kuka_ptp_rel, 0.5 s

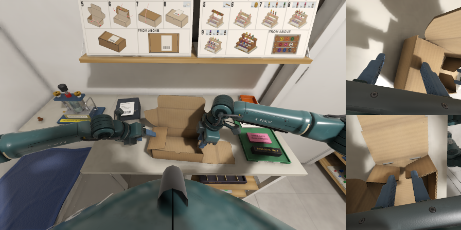R joints 67 42 -85 110 -107 78 -19, 408 -121 70, 2 15 -99, -100 6 -1, 29. L joints 58 55 -84 118 -126 45 -108, 436 118 71, 38 -47 -80, -6 -87 49, 68. Torso joints 456. Base. Head 0 46. Camera 107 1 545, 70 0 -72, 0 -100 0

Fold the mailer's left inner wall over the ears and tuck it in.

R: PTP_REL {A1 -0.05, A2 -0.01, A3 0.19, A4 0.01, A5 0.05, A6 0.22, A7 1.43}
R: GRIP(29.0)
L: PTP_REL {A1 -1.62, A2 -4.37, A3 0.80, A4 0.19, A5 -9.39, A6 2.63, A7 6.03}
L: GRIP(57.3)
